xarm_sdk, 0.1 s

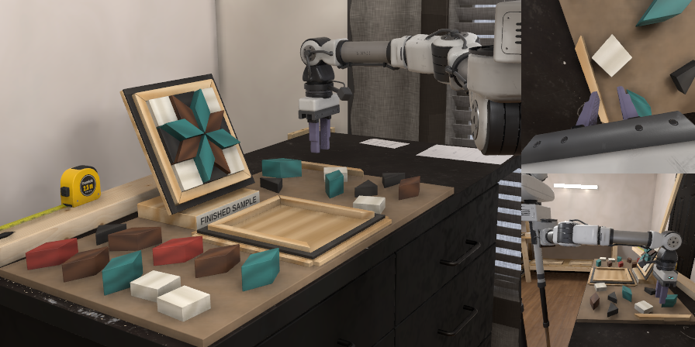R 800 -351 85, -1 0 -100, 0 100 0, 33. Base. Camera -95 1076 460, 58 -77 -25, -80 -59 -4
arm.set_servo_cartesian([799.6, -350.7, 85.3, 180.0, -0.5, 179.8])
arm.set_gripper_position(256)
base.move(0.0, 0.0, 0.0)

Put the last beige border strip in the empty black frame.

arm.set_servo_cartesian([819.5, -381.5, 80.3, 180.5, -0.2, 179.8])
